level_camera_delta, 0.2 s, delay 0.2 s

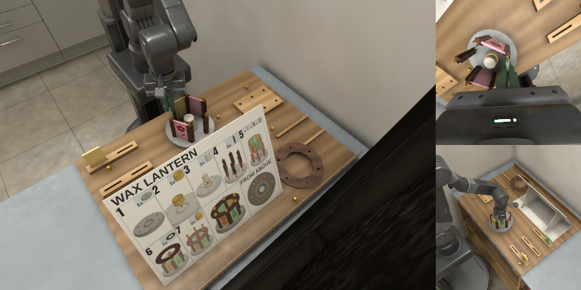R -145 614 560, 0 100 0, -99 0 -14, 4. Base. Camera 760, 1 83 56, 100 -1 0

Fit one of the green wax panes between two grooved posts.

R500530500500500500496
